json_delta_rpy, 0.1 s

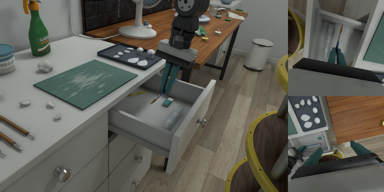R 587 -231 330, 0 0 -100, 0 -100 0, 110. L 564 42 134, 10 9 -99, 100 0 10, 8. Camera 355 607 467, 38 -76 -53, -87 -49 8

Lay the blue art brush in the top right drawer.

{"left": {"position": {"x": -0.3, "y": -0.7, "z": -17.0}, "grip": 0.00}}
